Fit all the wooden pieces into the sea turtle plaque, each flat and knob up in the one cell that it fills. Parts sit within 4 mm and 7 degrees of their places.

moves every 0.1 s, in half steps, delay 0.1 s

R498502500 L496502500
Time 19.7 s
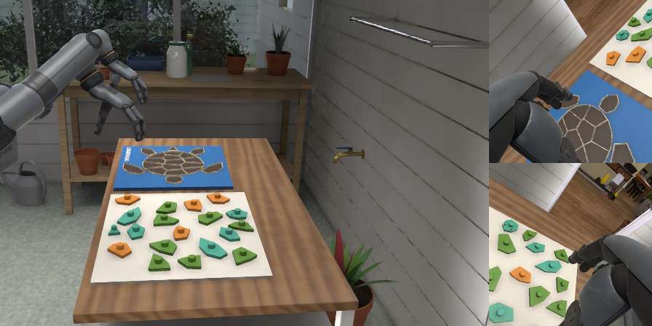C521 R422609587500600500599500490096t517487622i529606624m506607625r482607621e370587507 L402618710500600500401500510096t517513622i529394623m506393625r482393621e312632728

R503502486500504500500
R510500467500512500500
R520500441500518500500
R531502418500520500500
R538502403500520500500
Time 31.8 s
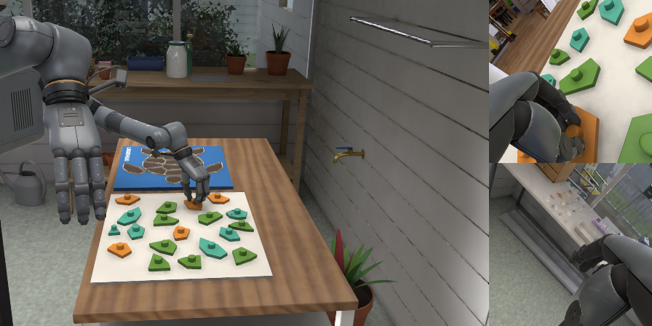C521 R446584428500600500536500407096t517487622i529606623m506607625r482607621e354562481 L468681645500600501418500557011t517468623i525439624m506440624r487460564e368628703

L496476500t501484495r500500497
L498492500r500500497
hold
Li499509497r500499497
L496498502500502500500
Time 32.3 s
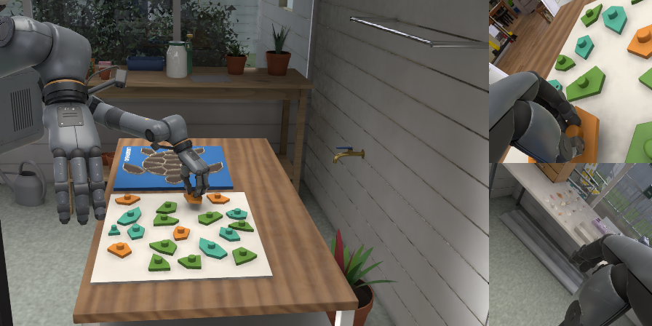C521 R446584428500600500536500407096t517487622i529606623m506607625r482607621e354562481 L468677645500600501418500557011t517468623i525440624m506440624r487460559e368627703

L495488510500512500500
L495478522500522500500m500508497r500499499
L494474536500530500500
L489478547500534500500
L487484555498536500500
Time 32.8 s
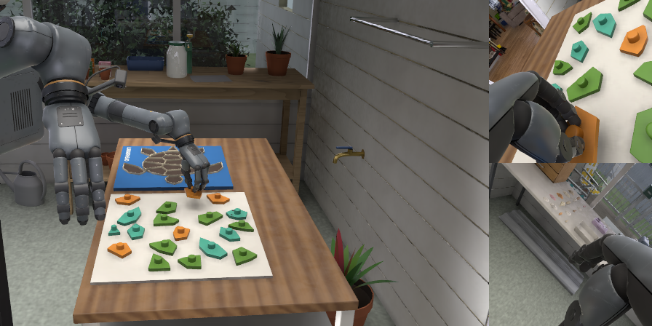C521 R446584428500600500536500407096t517487622i529606623m506607625r482607621e353562481 L467672651500600501429500571011t517468623i525440624m506440624r487458557e368618708

L486494559498538500500
L485498557500538500500
L485500557500538500500
L483502557500538500500
L483502557500538500500
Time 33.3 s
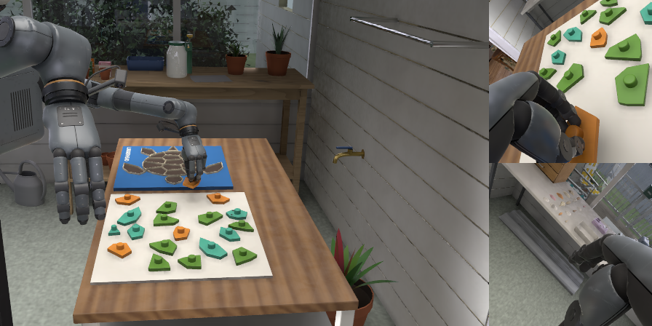C521 R446584428500600500536500407096t517487622i529606623m506607625r482607621e354562481 L464670666501600500458501591011t517468623i525440624m506440624r487458557e368615710

L482500557500538502500
L482500557500538502500
L480502557500538500500
L479502555500538500500
L477502556500538500500
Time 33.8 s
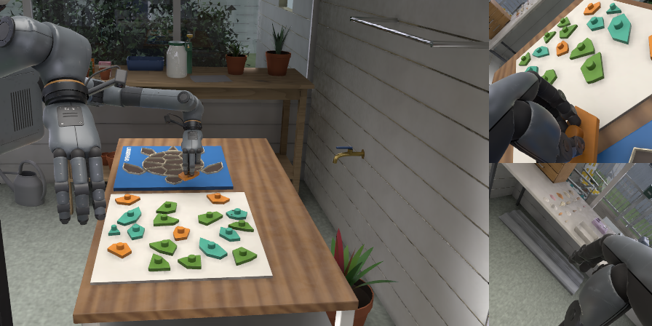C521 R446584428500600500536500407096t517487622i529606623m506607625r482607621e354562481 L459670682501600499493501600011t517468623i525440624m506440624r487458557e371613710

L477502556500538500500
L475500556500538502500
L475500556500538502500
L475500554500538500500
L473502554500536500500
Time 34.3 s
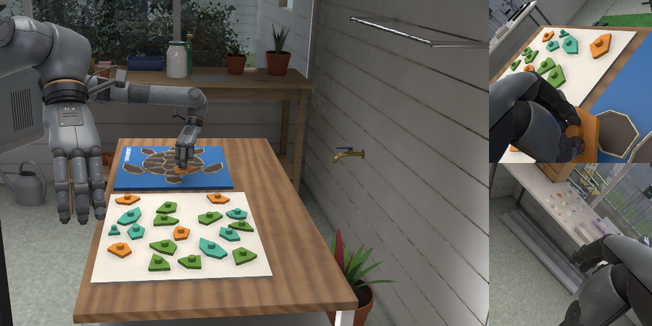C521 R446584428500600500536500407096t517487622i529606623m506607625r482607621e354562481 L453670697500600498528502596011t517468623i525440624m506440624r487458557e376610709

L471506552500536500500e528482496
L471510550502536502500e530470498
L475516544502530502500e528472496
L478522533500522500500e526484494
L485528521500512500500e519500491
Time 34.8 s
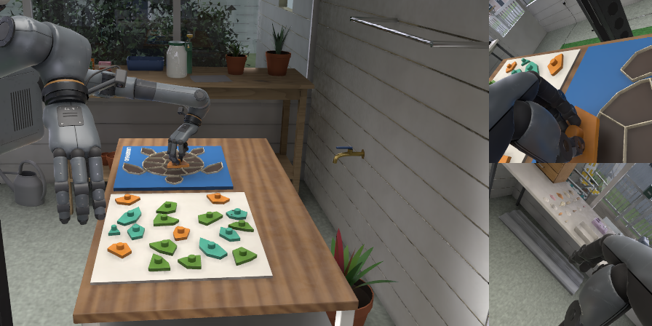C521 R446584428500600500536500407096t517487622i529606623m506607625r482607621e353562481 L447673710499600498557502582011t517468623i525440624m506440624r487458557e380604710

L491530511500504500500
L492520504
hold
hold
hold
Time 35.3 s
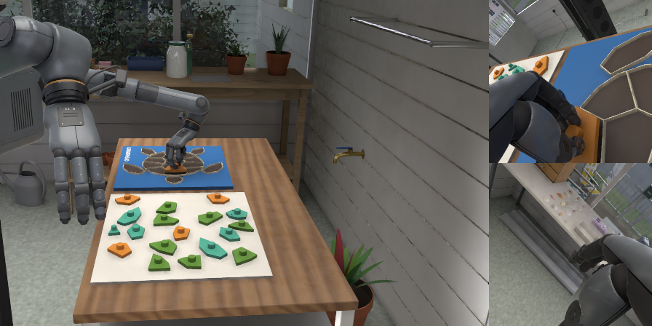C521 R446584428500600500536500407096t517487622i529606623m506607625r482607621e354562481 L445678713499600498559502580011t517468623i525440624m506440624r487458557e381605709

hold
hold
L496500498
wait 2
L496504498
L496510498
L496514498
L496514498
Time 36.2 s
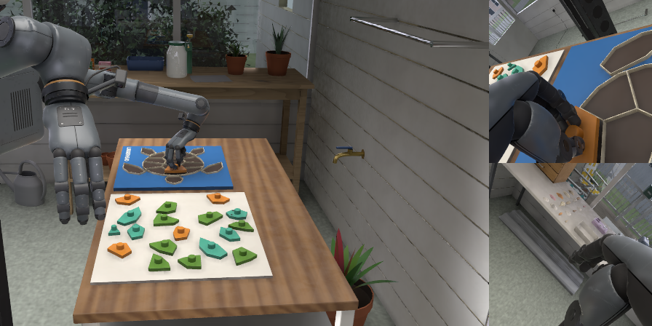C521 R446584428500600500536500407096t517487622i529606623m506607625r482607621e354562481 L445679713499600498559502580011t517468623i525440624m506440624r487458557e381606709

L496512498
L496510500
L496506500
hold
hold
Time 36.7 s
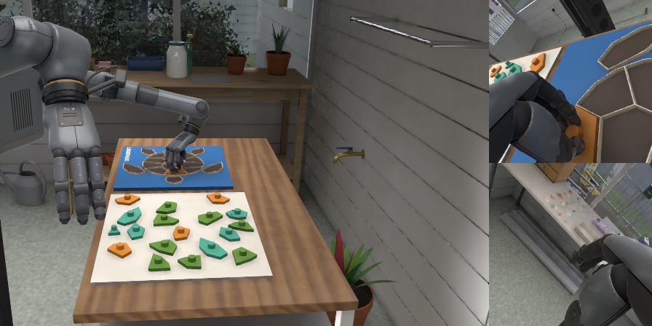C521 R446584428500600500536500407096t517487622i529606623m506607625r482607621e354562481 L445681713499600499559502580011t517468623i525440624m506440624r487458557e382607708

Lt502488496i499507498m500507497
L496502500t501496499i500502499m500502499
Lt500501500i500499500m500499500
Lt500501500i500499500m500499500
Lt500502500i500498500m500498500
L496500498t500503500i500498500m500498500
L496488498t500506500i501494500m500493500r500501502
L496474498t500513500i501489500m500489500r500501505
L499464488500494500500t500509501i501491500r500501505
